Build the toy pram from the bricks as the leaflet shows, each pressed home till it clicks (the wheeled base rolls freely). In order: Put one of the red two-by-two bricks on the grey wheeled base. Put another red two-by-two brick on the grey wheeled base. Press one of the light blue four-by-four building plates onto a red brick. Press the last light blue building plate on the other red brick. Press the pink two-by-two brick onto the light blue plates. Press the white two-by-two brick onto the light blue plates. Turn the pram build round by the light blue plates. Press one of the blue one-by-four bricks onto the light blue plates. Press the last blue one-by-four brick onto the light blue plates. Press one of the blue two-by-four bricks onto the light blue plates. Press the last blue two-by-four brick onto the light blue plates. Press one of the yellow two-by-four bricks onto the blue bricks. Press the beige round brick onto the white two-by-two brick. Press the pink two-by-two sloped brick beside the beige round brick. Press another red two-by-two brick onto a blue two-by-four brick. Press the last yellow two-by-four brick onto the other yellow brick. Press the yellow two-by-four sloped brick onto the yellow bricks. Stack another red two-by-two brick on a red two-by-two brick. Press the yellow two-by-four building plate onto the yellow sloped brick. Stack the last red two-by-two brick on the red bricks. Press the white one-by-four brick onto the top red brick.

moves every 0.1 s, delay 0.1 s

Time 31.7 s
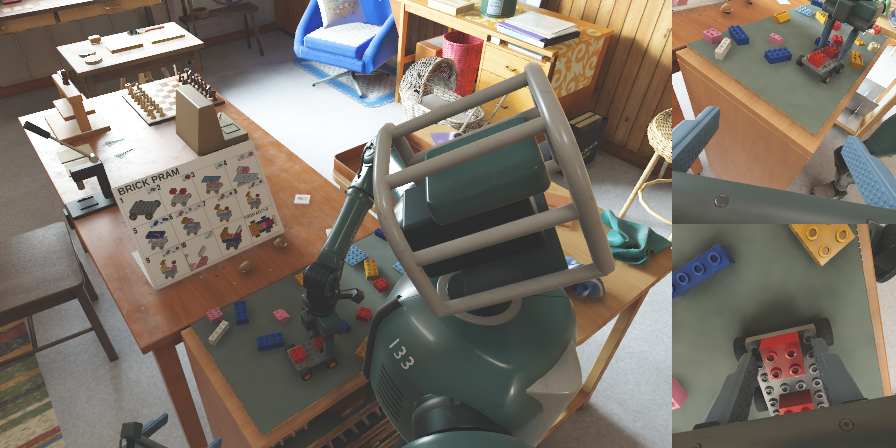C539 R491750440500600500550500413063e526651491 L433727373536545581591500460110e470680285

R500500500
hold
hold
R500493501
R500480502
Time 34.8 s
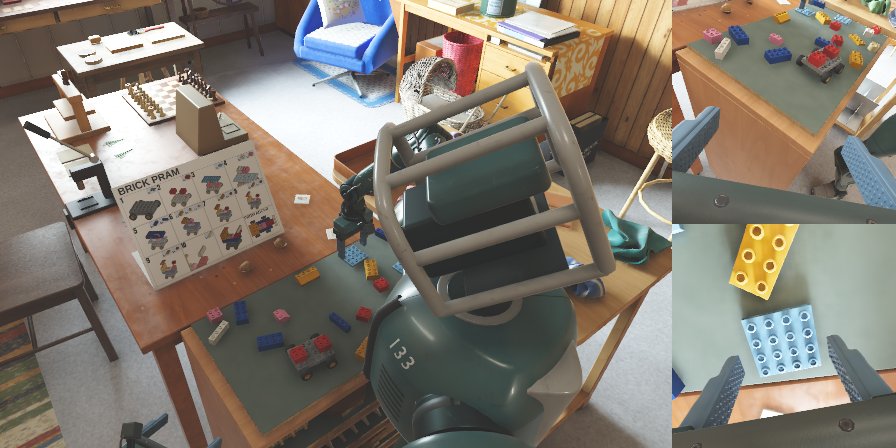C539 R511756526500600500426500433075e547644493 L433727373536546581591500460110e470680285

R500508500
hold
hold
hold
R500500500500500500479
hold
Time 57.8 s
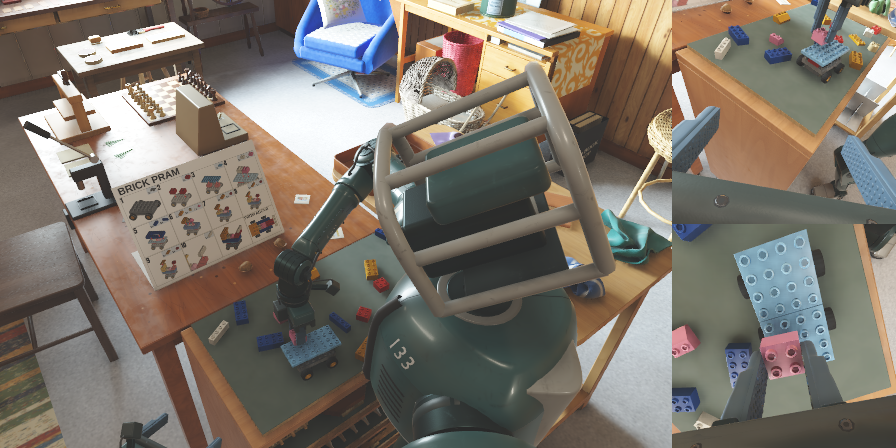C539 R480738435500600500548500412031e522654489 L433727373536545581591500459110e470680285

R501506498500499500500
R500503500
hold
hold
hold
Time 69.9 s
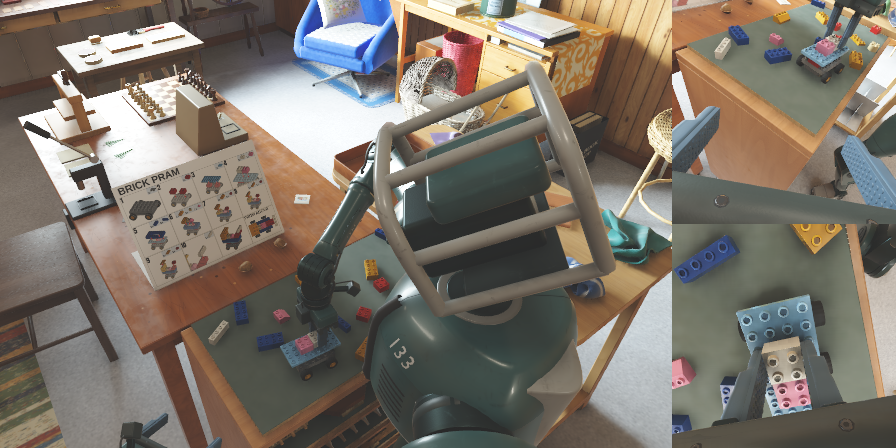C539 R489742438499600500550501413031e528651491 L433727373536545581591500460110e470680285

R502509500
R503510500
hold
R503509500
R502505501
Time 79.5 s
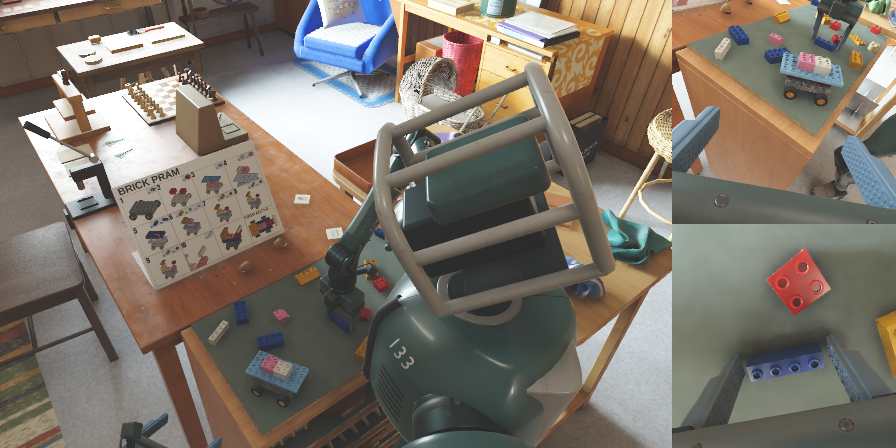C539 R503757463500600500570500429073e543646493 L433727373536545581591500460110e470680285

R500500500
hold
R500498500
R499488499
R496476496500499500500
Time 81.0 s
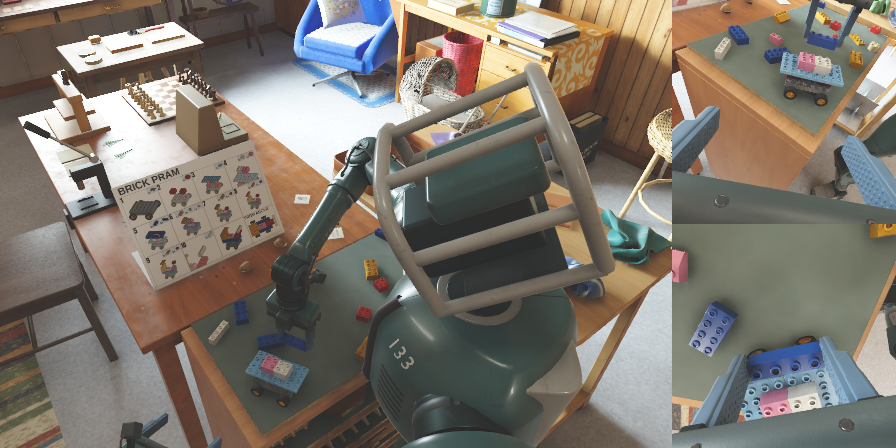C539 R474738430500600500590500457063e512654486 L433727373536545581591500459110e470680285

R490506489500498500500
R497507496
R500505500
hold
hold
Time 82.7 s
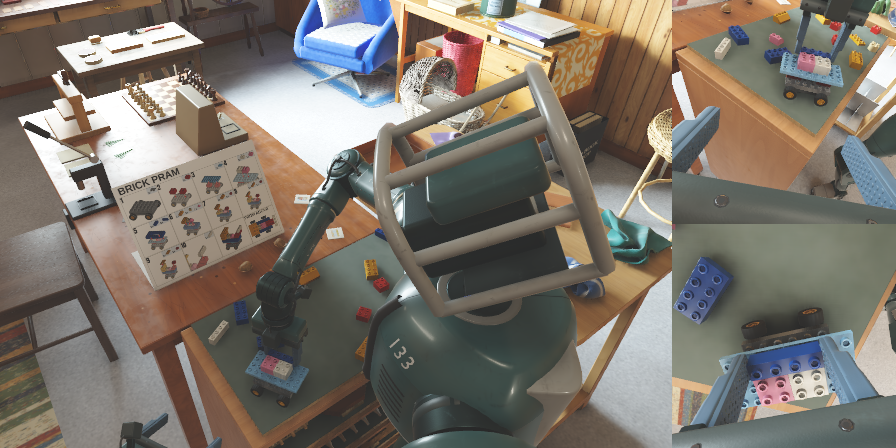C539 R470742425500600500592500460063e507657482 L433727373536545581591500460110e470680285

R501508499
R501508500
R501508500
R501507500
R500504500
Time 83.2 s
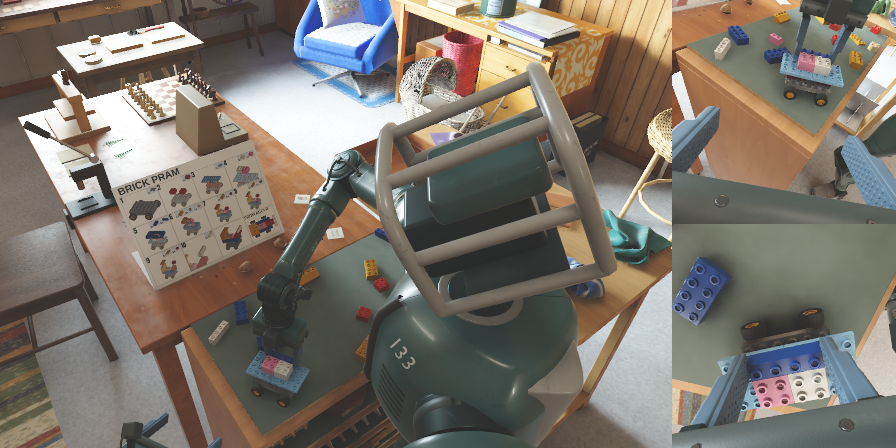C539 R470743425500600500591500460063e507657482 L433727373536545581591500460110e470680285

R500501500
R499500500
hold
hold
hold
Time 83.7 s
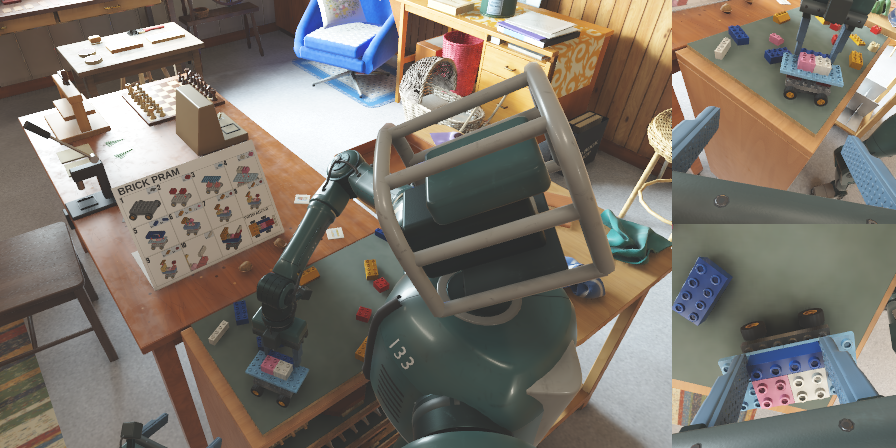C539 R470743425500600500591500460063e507657482 L433727373536545581591500459110e470680285

R500500500500500500512
hold
hold
hold
R500498500
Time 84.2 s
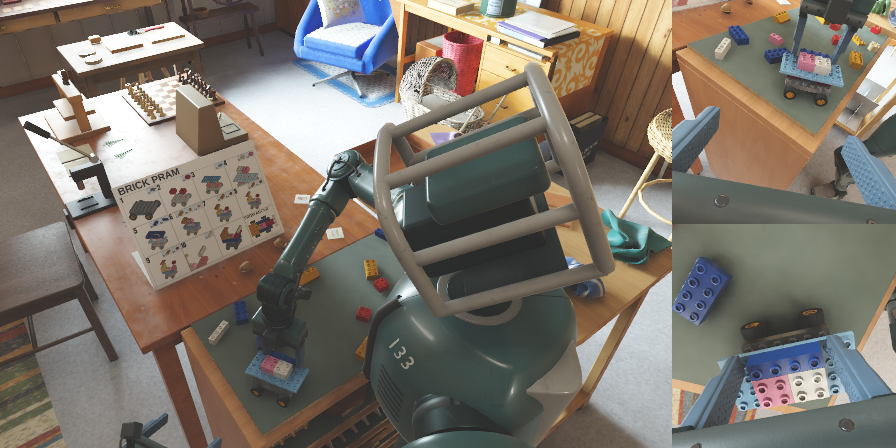C539 R470743425500600500591500460075e507657482 L433727373536546581591500460110e470680285

R501486501
R504474506
R512473523500501500500
R521480539500503500500
R527493548500503500500
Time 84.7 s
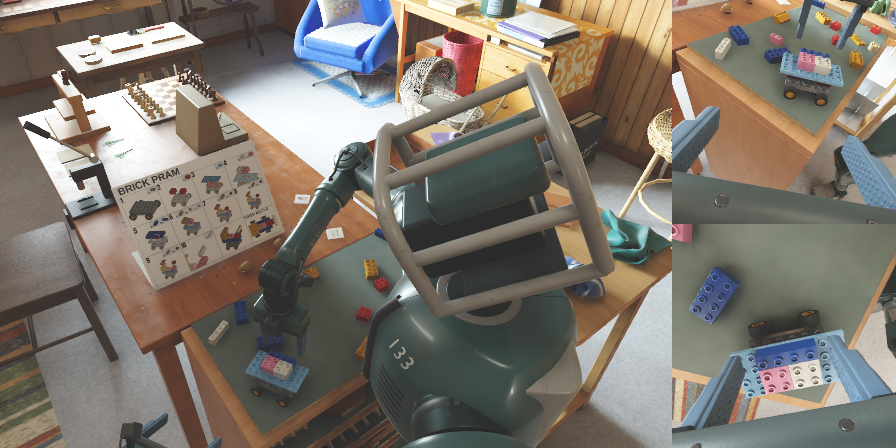C539 R475732434500600500591500458075e519651489 L433727373536545581591500460110e470680285

R528504552500503500500
R529508554500504499500
R530508554500504499500
R530508553500504500500
R529508554500505500500
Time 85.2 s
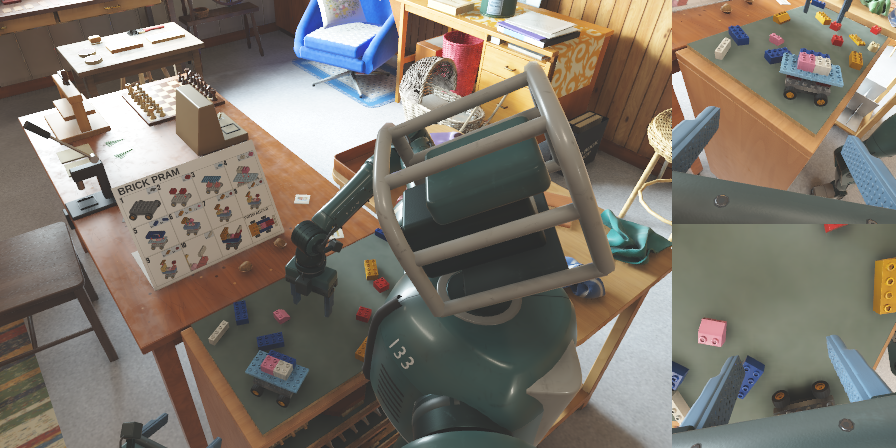C539 R489735460500600500588500452075e548642493 L433727373536545581591500460110e470680285

R529508554500505500500e536488496
R529508554500504500500e531491494
R529508553500504500500e527492494
R529508553501505500500
R529508554501505500500
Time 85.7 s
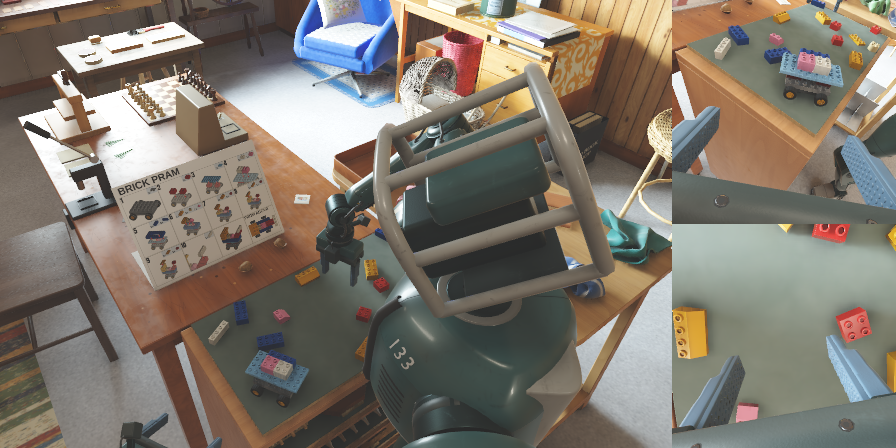C539 R505739490500600499583500445075e564637490 L433727373536545581591500460110e470680285

R529508553500504500500
R529507553500504500500e507500498
R529507554501504500500e502505500
R529508554501504500500e496507502
R529508553500504500500e491510504
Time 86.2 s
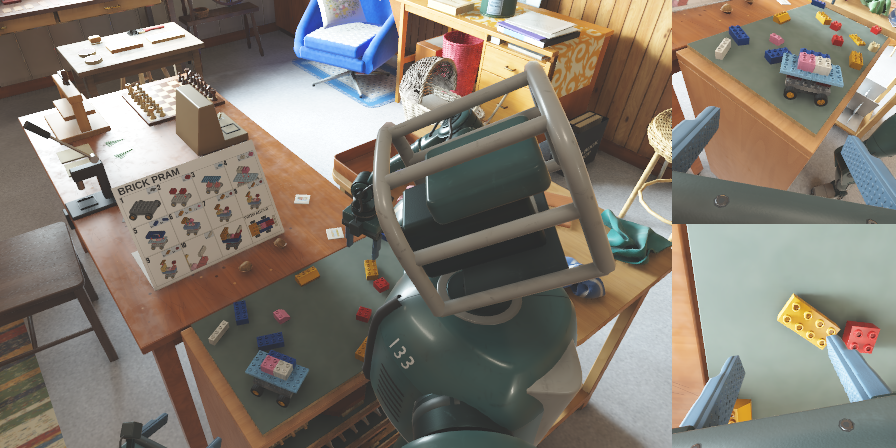C539 R521744519500600500579500438075e566637490 L433727373536546581591500460110e470680285

R528508550500503500500e487511505
R525508546501503499500e477510506
R520510538501502499500e468510506
R514512528500501500500e465511505
R507511516e473508503
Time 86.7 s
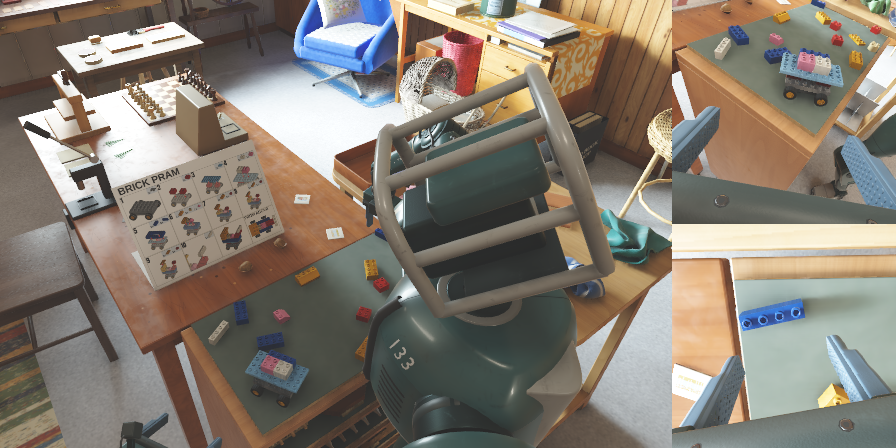C539 R534749544500600499575499434075e552643493 L433727373536546581591500460110e470681285

R502508505501500500500e486505501
R500504500
R500501500
hold
hold
R500507500
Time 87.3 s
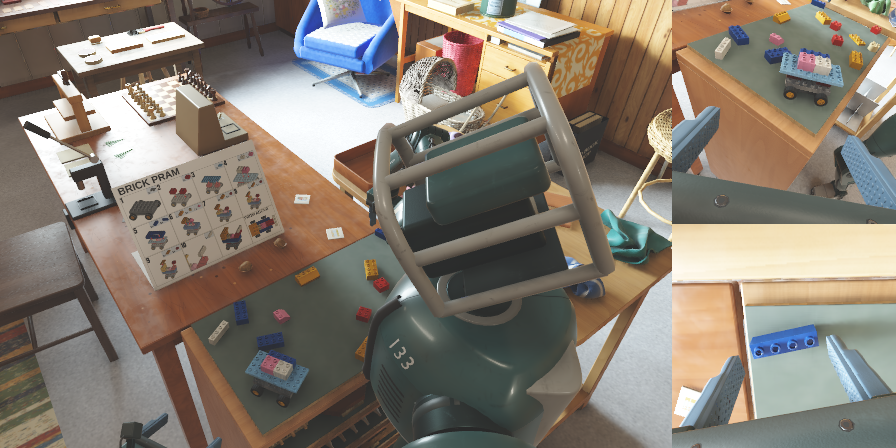C539 R535751546500600500575500434075e548645493 L433727373536546581591500460110e470680285

R500513500
R500514500
R500512500
R500507500
hold
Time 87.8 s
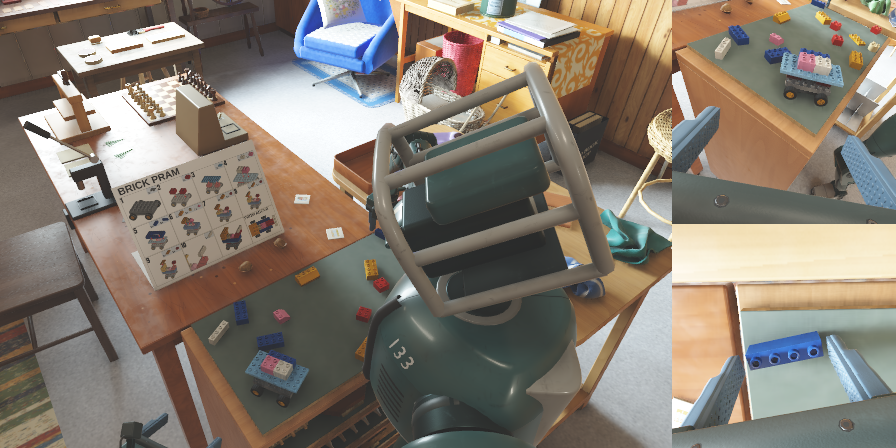C539 R535757546500600500575500434075e542650493 L433727373536546581591500460110e470680285

hold
hold
R500500500500500500479
hold
hold
hold
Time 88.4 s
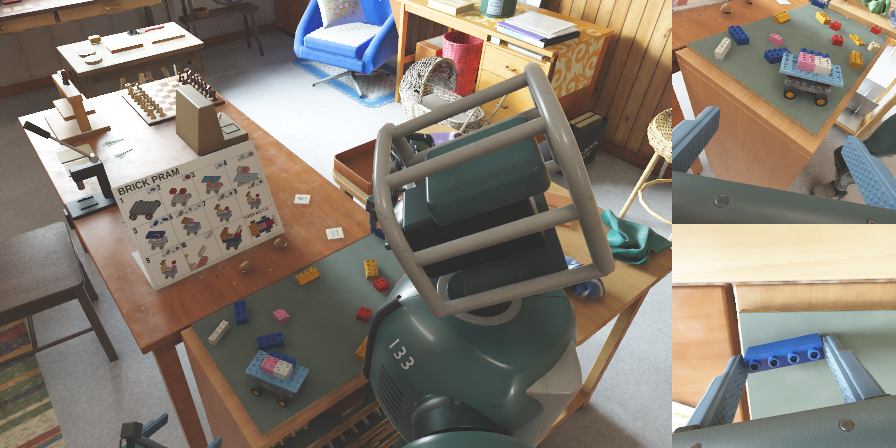C539 R535757546500600500575500434063e542650493 L433727373536545581591500460110e470680285

hold
hold
R499494497
R497483492
R493477483e536474499 Le500499500
R485479469499498500500
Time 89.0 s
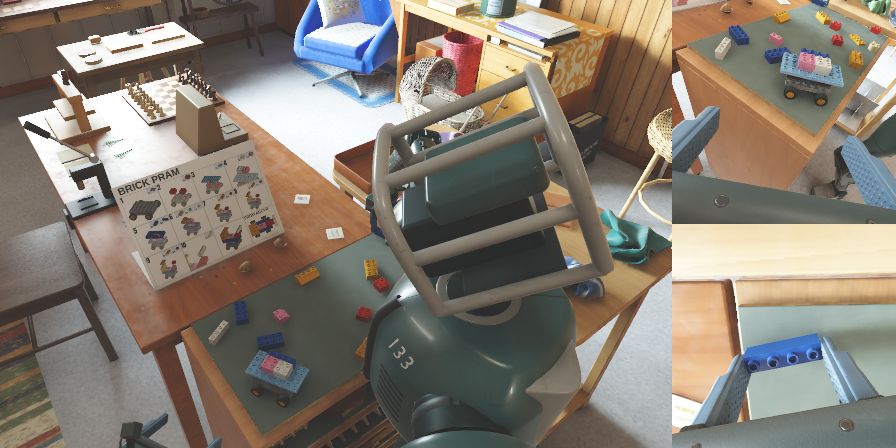C539 R534753543500600500575500433063e551643493 L433727373536545581591500459110e470680285

R477480458500497500500
R471484452500497501500
R471489449500497500500
R471491448499497500500
R472491448499496500500e505493498
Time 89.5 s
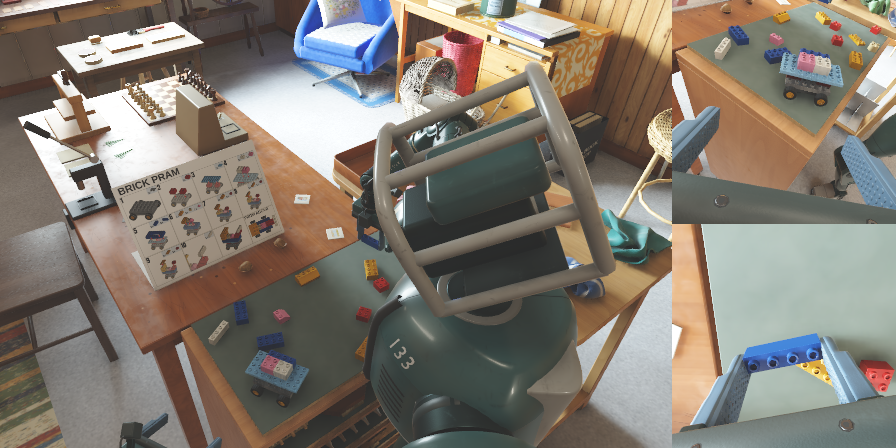C539 R519744516500600500579500438063e561632490 L433727373536545581591500459110e470680285

R472491447500496500500e503498499
R472490448500497500500
R472491448499497500500
R473491448499496500500
R472491448500496500500
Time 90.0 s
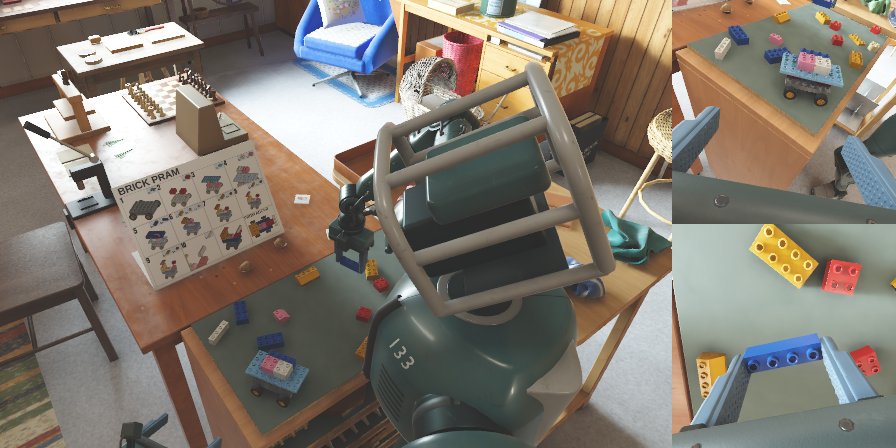C539 R506739491500600500582500443063e559632491 L433727373536545581591500459110e470680285

R472491448500496500500
R472491448499496500500
R472490449499497500500
R472490448500497500500
R473491448500496500500
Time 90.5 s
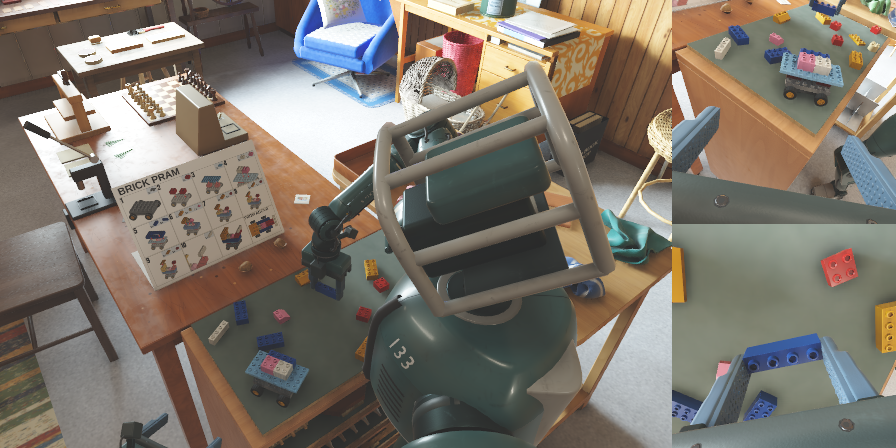C539 R491734462500600500586500449063e546642493 L433727373536546581591500459110e470680285

R473491448500496500500
R472491449499496500500e454526493
R472490448499496500500e448522488
R472491448500497500500
R472491448500497500500
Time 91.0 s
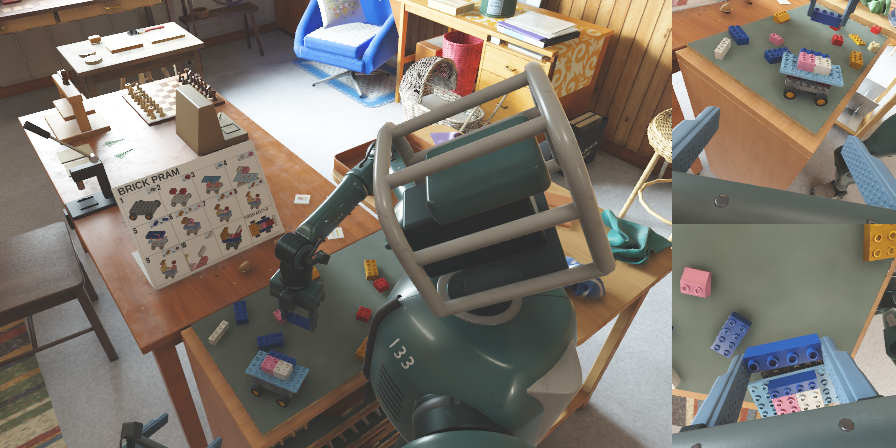C539 R476729434500600500590500456063e520655488 L433727373536546581591500459110e470680285

R474497451500497500500
R477510457500497500500
R483523467
R491530482
R497528495
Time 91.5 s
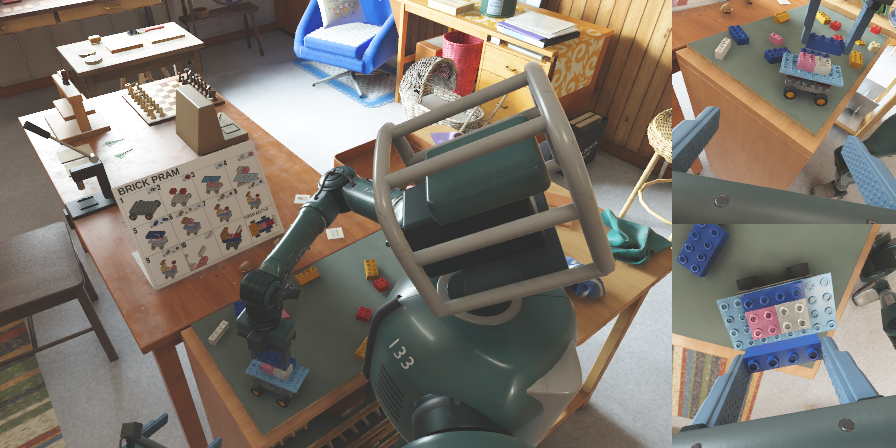C539 R464733412500600500591500460063e500666475 L433727373536546581591500460110e470680285

R499519500
R500510500
hold
hold
hold
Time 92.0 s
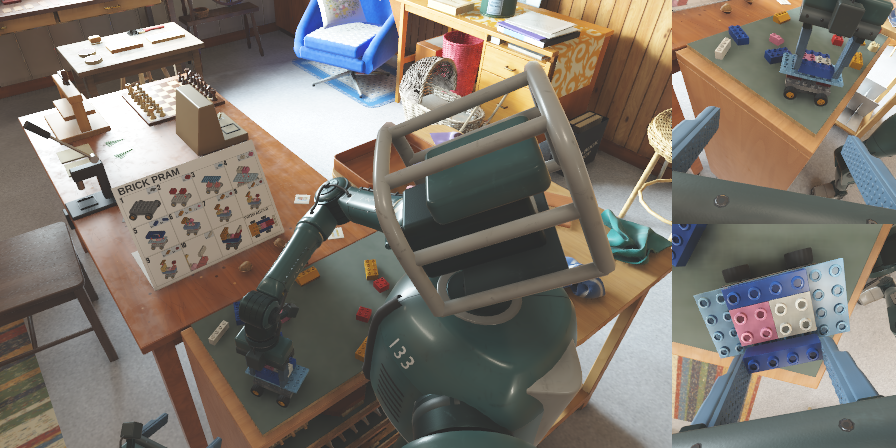C539 R463741411500600500591500459063e501669474 L433727373536546581591500460110e470680285

hold
R500501502
R501503503
R501503503
R501501503
R501502501
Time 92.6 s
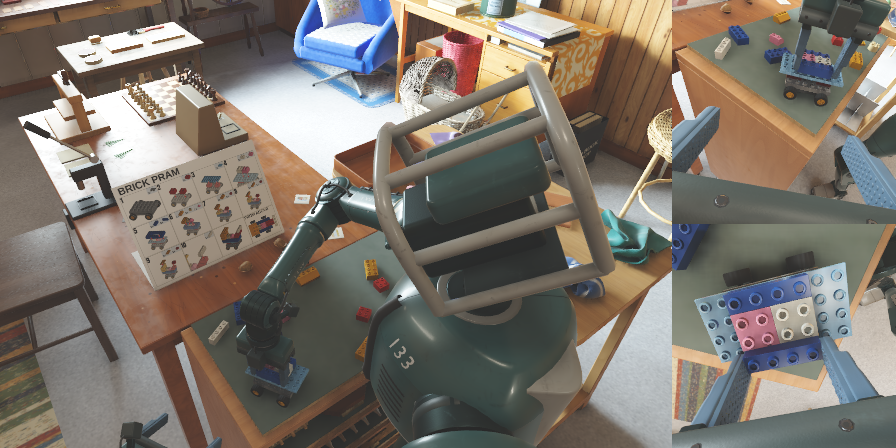C539 R464742412500600500591500459063e501669475 L433727373536545581591500460110e470680285

R501503500
hold
hold
hold
hold
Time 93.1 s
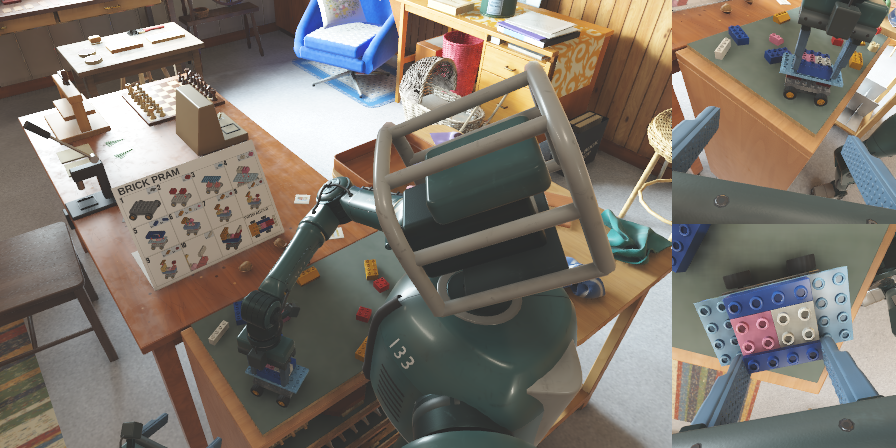C539 R464742412500600500591500460063e502669475 L433727373536545581591500460110e470680285

R500504500
R501507500
R502508500
R501509500
hold
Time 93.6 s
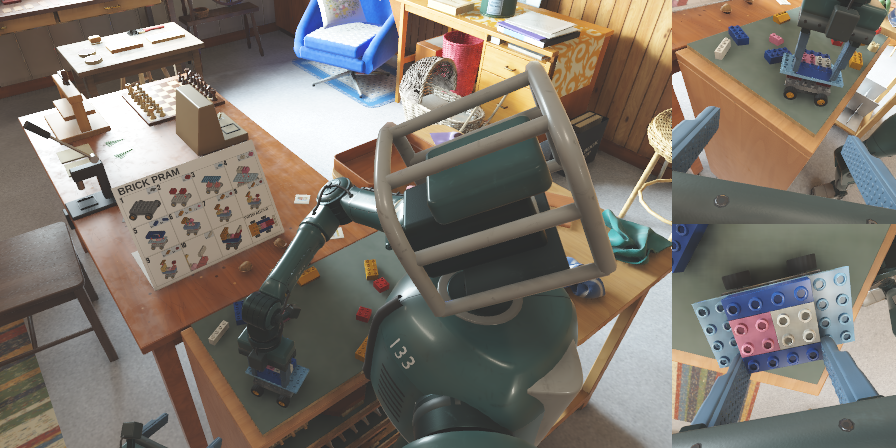C539 R464743412500600500591500460063e502669474 L433727373536546581591500460110e470680285

R501507500
R501504500
R500501500
R499500501
hold
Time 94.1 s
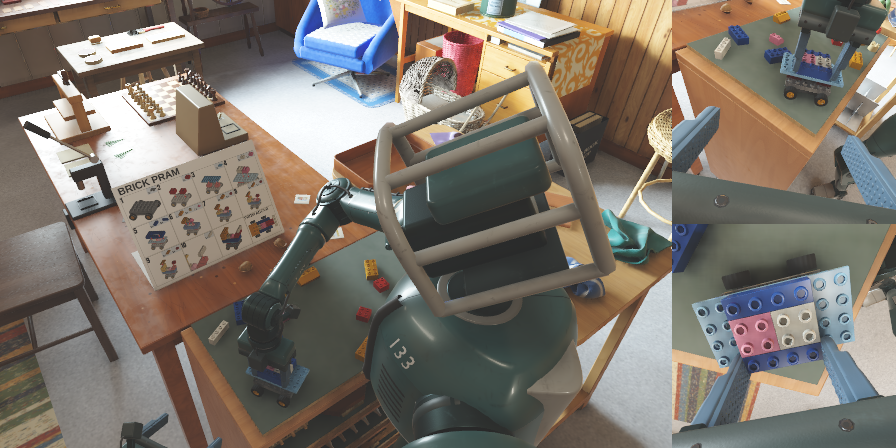C539 R464743412500600500591500460063e502670474 L433727373536545581591500459110e470680285

R500500500
hold
hold
hold
R500500500500500500512
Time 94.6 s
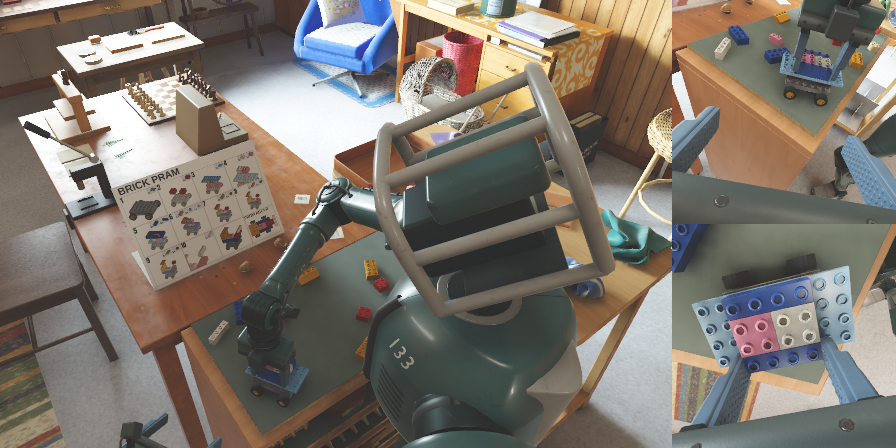C539 R464743412500600500591500460063e502669474 L433727373536545581591500459110e470680285

hold
hold
hold
R500492501
R500477502500499500500
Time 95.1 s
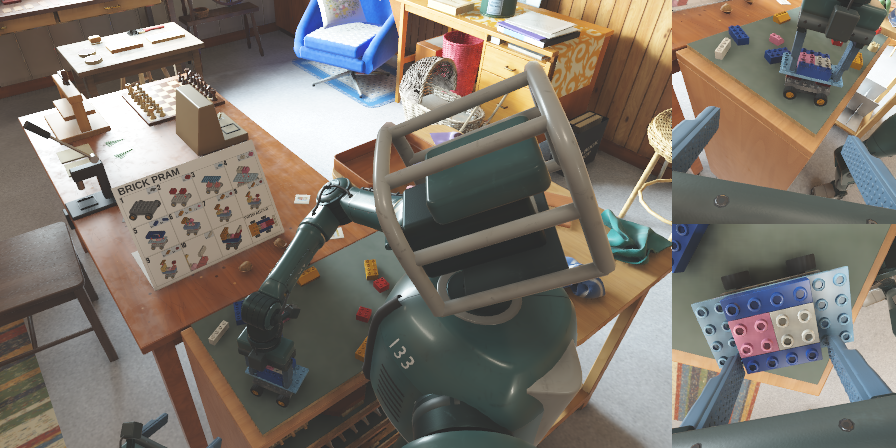C539 R464742413500600500591500460075e502669475 L433727373536545581591500460110e470680285

R498468513500494500500
R496468531500485500500
R494482546500477500500
R493505553500473500500
R493525551500472499500 L506503505
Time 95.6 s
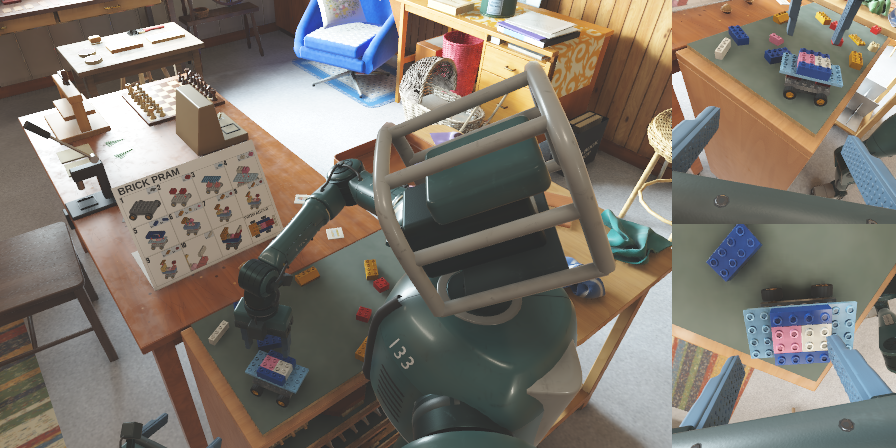C539 R461732430499600500599501489075e511659484 L433727373536545581591500459110e470680285

R495537544500473500500 L517508513
R496538535500478500500 L527513521
R497534525501484500500e500504499 L533516526
R498526515501490501500 L535519530
R498515506 L533521533
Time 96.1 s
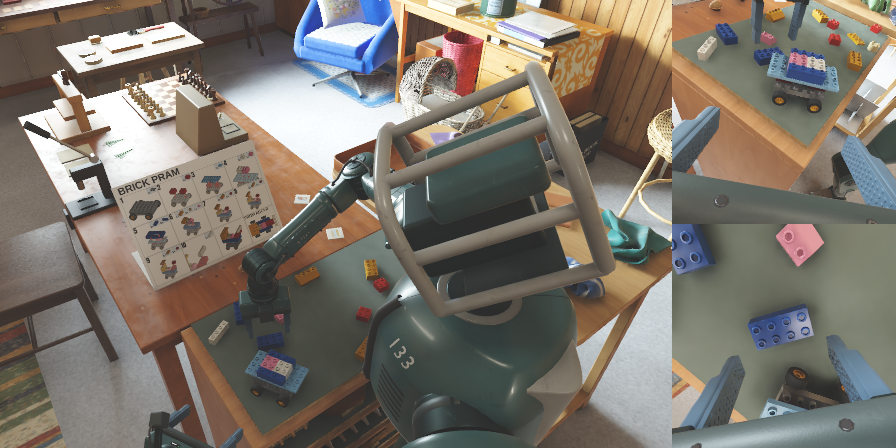C539 R459749447500600500597500524075e515661485 L445733383536546581591500459110e474686286

R500507501 L529522535
L525523536
L520523533
L515520527
L510514519
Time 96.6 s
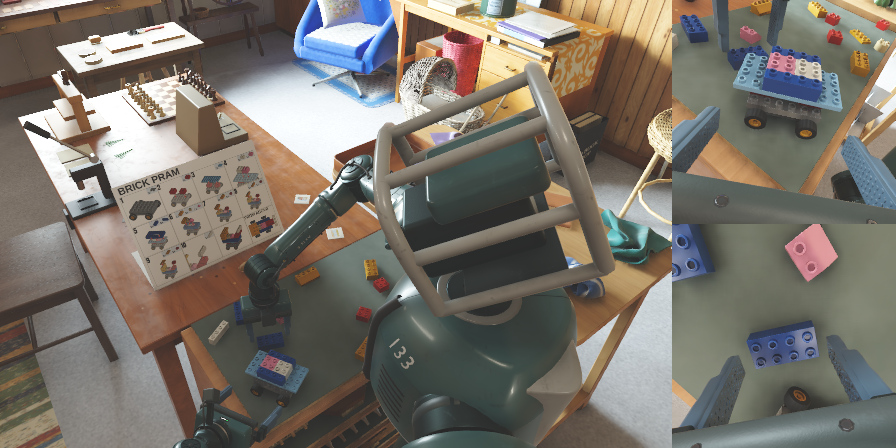C539 R459751447500600500597500525075e514661485 L459745401536545581591500459110e479694300

L505508512
L502504506
hold
hold
hold
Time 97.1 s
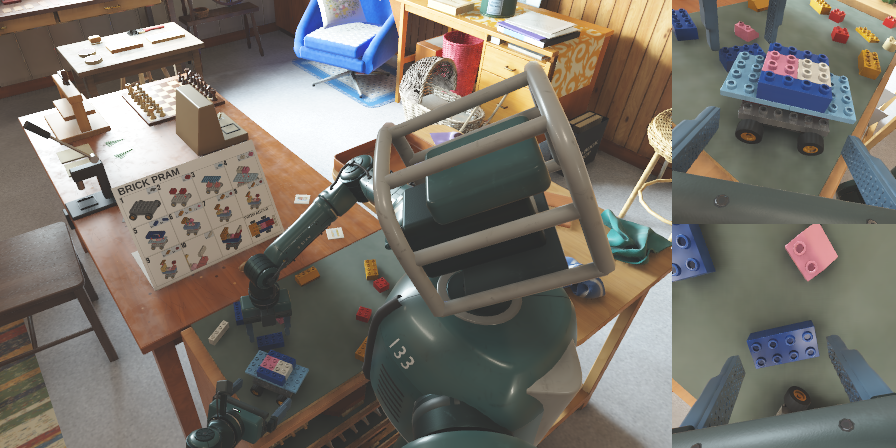C539 R459751447500600500597500525075e514661485 L461748406536545582591500459110e480695304

R500507501 L502504505500500499500e499498506
R499513501 L505508510
R499515500 L507510513
R500512500 L507510513
R500506500 L506509511
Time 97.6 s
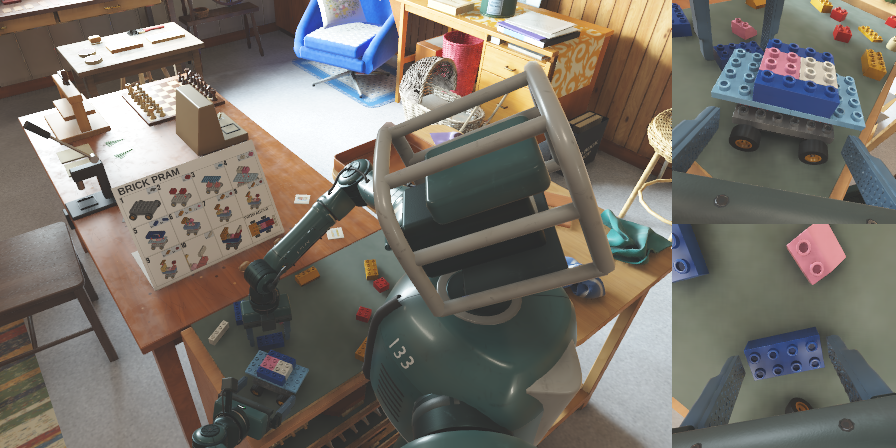C539 R459757448500600500597500525075e513664483 L463752411537545582591499459110e481696310

L505507509
L503504505
hold
L500501500
hold
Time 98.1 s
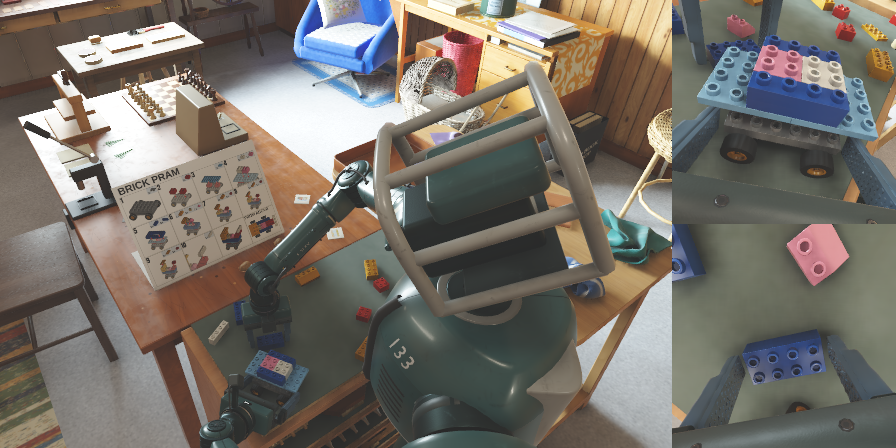C539 R459757448500600500597500525075e513664483 L465755413537545582591500459110e482696313

hold
R500500500500500499479 L500500500500500500473
hold
R500500500500500500500
hold
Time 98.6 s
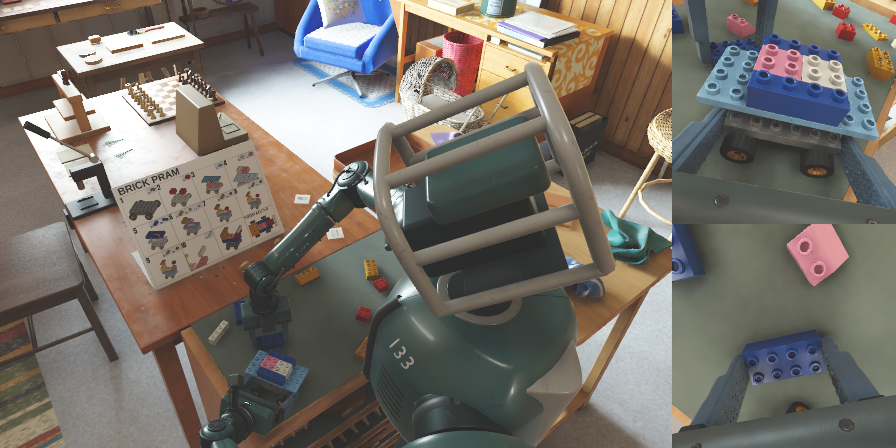C539 R459757448500600500597500525063e513664483 L465755413537545582591500459095e482696313

hold
hold
R500498500
R497487498500497500500 L500501500
R492475496500493500500 L500502500
R481469490500483500500 L500503500
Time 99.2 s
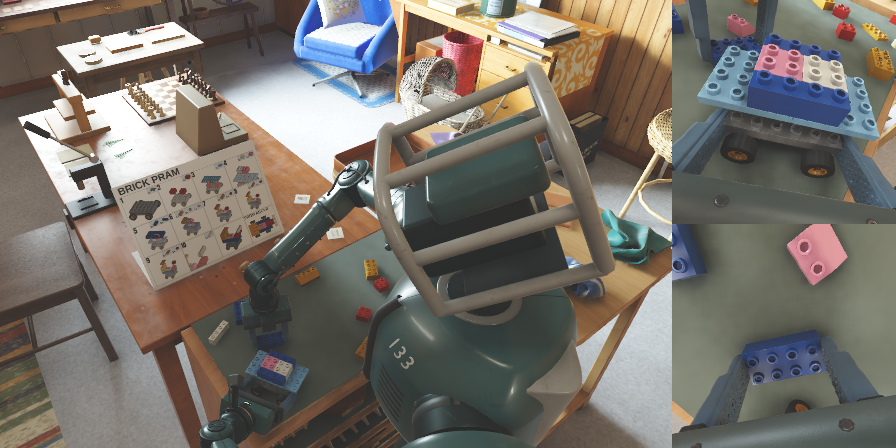C539 R458754447500600500596500528063e513662484 L465755413537545582591500459095e482696313

R471468484500472500500
R472471475500466500500 L500504500
R482474470500465500500
R501480466500465500500
R517487466500468500500
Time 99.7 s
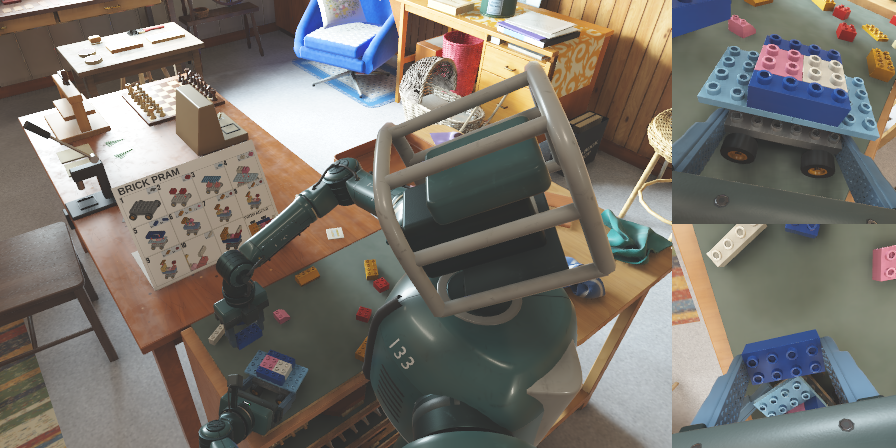C539 R447738435500600500567500575063e503660479 L464755413537545582591500459095e482696314

R520500472500477500500
R515511482500487500500
R508514492500494499500
R502510497
R500505500
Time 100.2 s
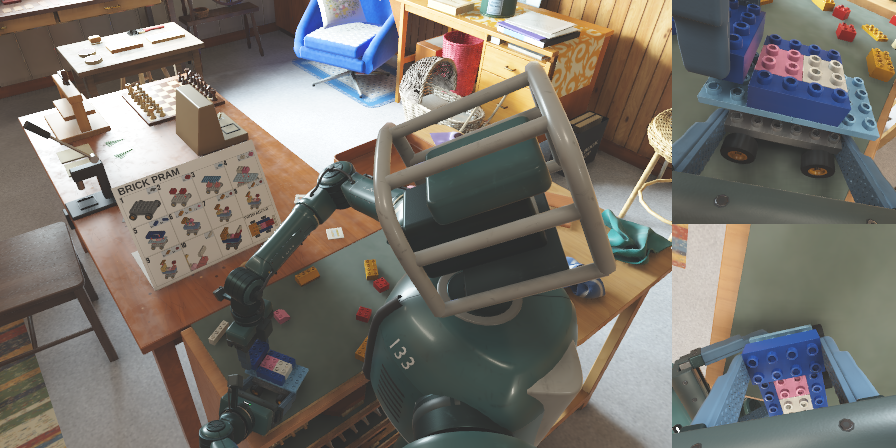C539 R455740424500600500541500591063e502662478 L464755413537545582591500459095e482696314

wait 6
R500501501
hold
hold
hold
R500502499
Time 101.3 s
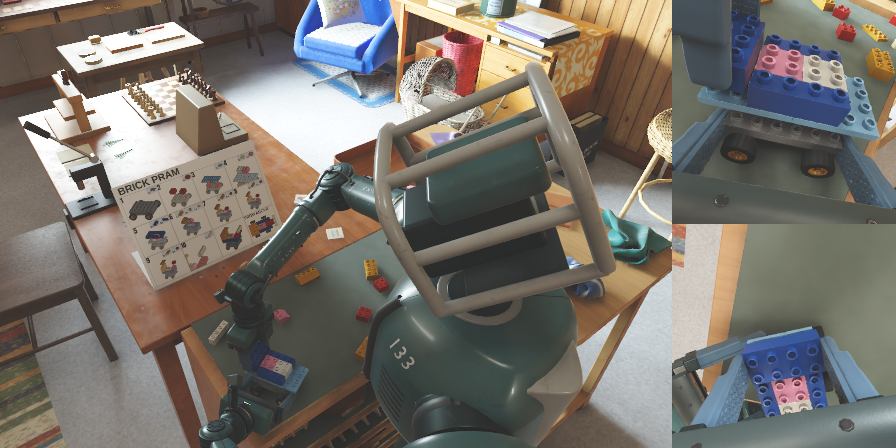C539 R455741425500600500541500591063e502662478 L464755413537544582591500459095e482696314

R501503499
R501503499
R501502499
R501502499
R501503500
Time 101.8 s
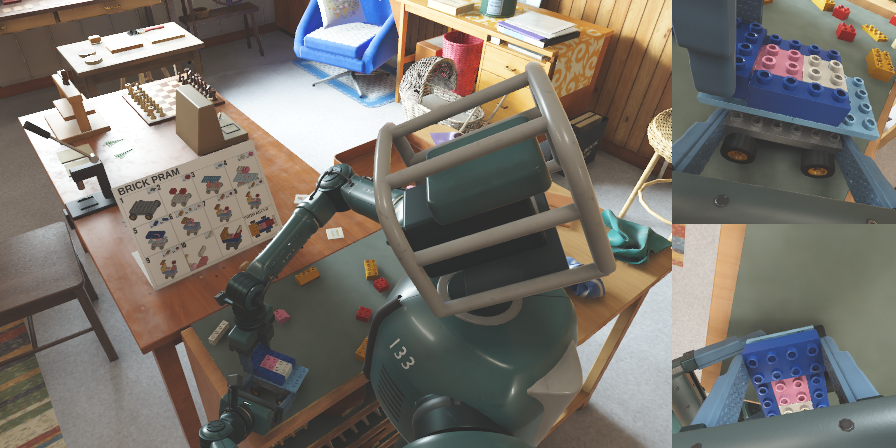C539 R455742424500600500541500591063e502663477 L464755413537544582591500459095e482696314

hold
R500503500
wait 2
R500501500
R500500500
R499498501
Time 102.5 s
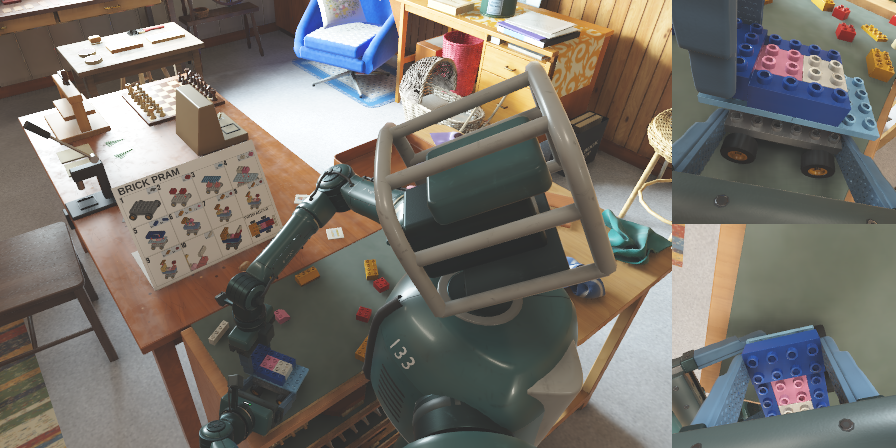C539 R456742424500600500541500591063e502663477 L465755413537544582591500459095e482696314

R499497501
hold
hold
R499500500
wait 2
R500501500
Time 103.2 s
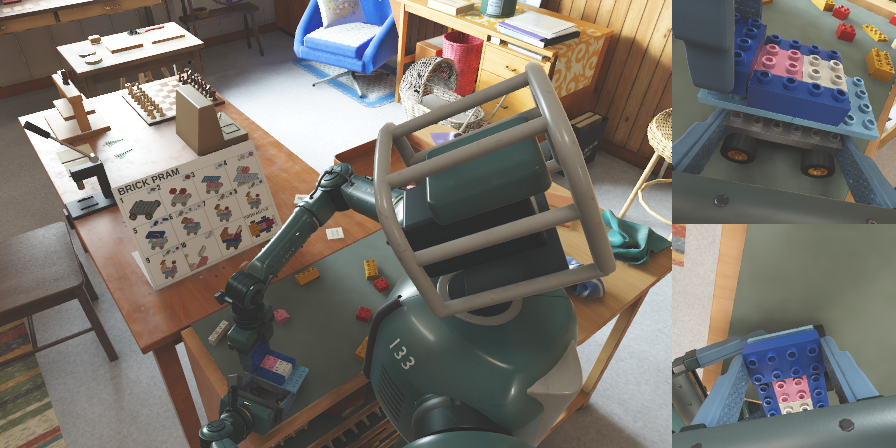C539 R455741424500600500541500591063e502662478 L464755413537544582591500459095e482696314

R500502500
hold
R501502500
R501503500
R501503500
hold
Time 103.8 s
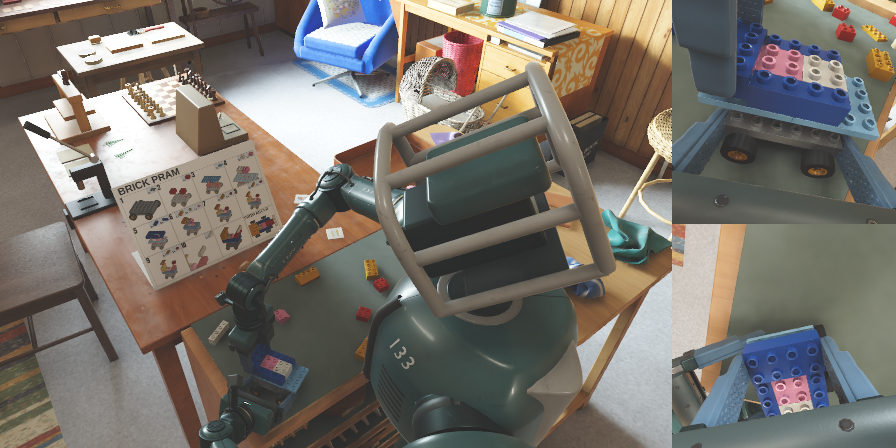C539 R456742424500600500541500591063e502663477 L465755413537544582591500459095e482696314

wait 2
R500501500
R500500500
R499498500
R499497501
R499498501
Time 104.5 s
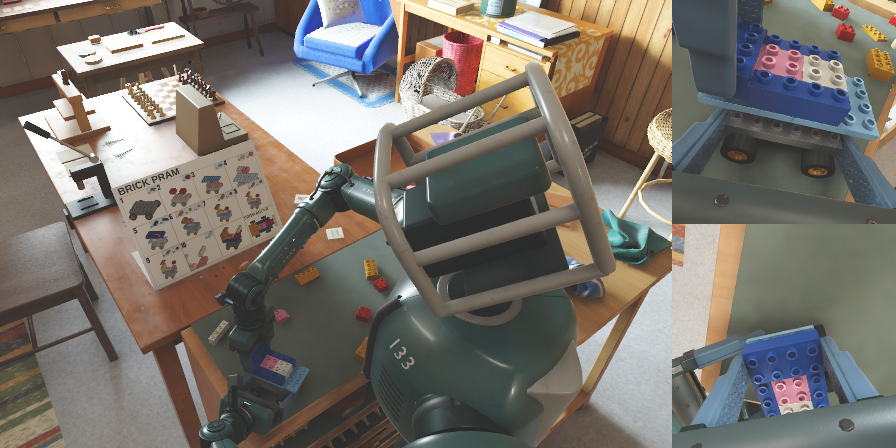C539 R455741424500600500541500591063e502662478 L465755413537544582591500459095e482696314

hold
R499500500
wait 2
R500501500
R500502500
R500503500e498497500
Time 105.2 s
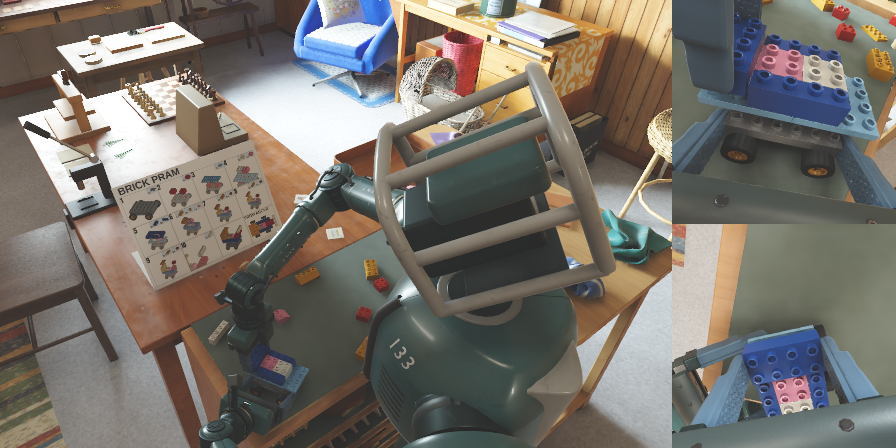C539 R455741424500600500541500591063e502662478 L464755413537544582591500459095e482696314

R501502500
R501502500
R500503500
hold
hold
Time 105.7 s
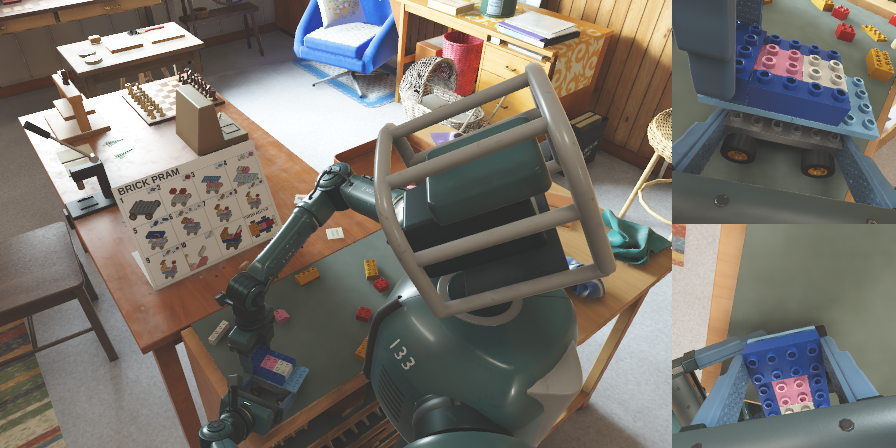C539 R455742424500600500541500591063e501662477 L465755413537544582591500459095e482696314

R501507500
R502511500
R502514500
R502516501
R502514500499500499500
R503512500
